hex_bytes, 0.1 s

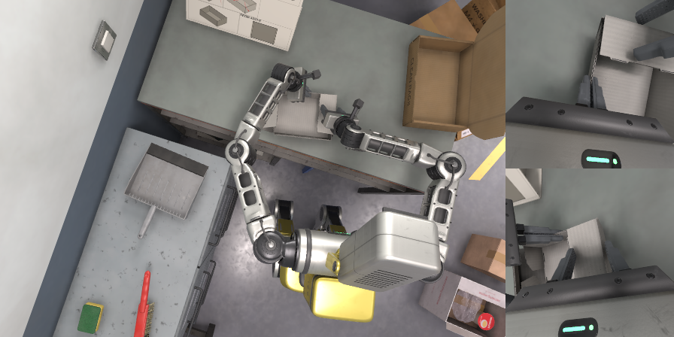R 297 1173 302, -11 78 61, 97 22 -10, 54. L 217 1203 371, 53 85 -3, -10 3 -99, 2. Base. Camera 1256, 1 100 7, 100 -1 0

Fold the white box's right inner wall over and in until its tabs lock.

800800800800800800837800800800800800800FFF800800800
